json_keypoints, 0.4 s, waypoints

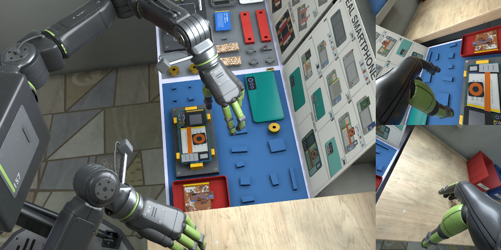R 491 -155 175, 0 0 -100, 100 0 0, 96, tips 15 -12 123, 21 106 124, 4 106 125, -13 107 122, -28 104 102. L 522 224 86, 2 -4 -100, -76 64 -4, 85, tips 15 3 125, 23 -95 127, 6 -97 125, -10 -40 66, -21 -39 59. Base. Camera 740 -680 1264, -20 58 -79, 97 20 -9
{"right": {"points": [490.9, -154.3, 294.7, 432.8, -154.7, 174.8, 548.8, -154.7, 174.7], "thumb": [14.9, -12.0, 123.1], "index": [21.1, 105.6, 124.2], "middle": [3.9, 106.3, 125.3], "ring": [-12.5, 106.7, 121.6], "little": [-28.2, 104.4, 102.2]}, "left": {"points": [519.5, 229.2, 205.5, 482.2, 257.9, 83.3, 562.2, 190.6, 88.0], "thumb": [15.3, 3.1, 124.6], "index": [23.2, -95.5, 127.3], "middle": [6.5, -97.4, 125.3], "ring": [-9.8, -40.4, 65.9], "little": [-21.5, -39.3, 59.4]}, "base": [0.0, 0.0, 0.000]}

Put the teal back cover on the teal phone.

{"right": {"points": [491.2, -154.3, 294.6, 433.2, -154.8, 174.6, 549.2, -154.9, 174.6]}, "left": {"points": [568.7, 313.3, 201.9, 521.3, 321.4, 80.8, 621.1, 301.7, 83.1], "thumb": [15.3, 3.4, 124.6], "index": [23.4, -99.3, 125.1], "middle": [5.5, -96.9, 125.3], "ring": [-9.8, -40.4, 66.9], "little": [-20.8, -39.3, 58.8]}, "base": [0.1, 0.1, 0.000]}
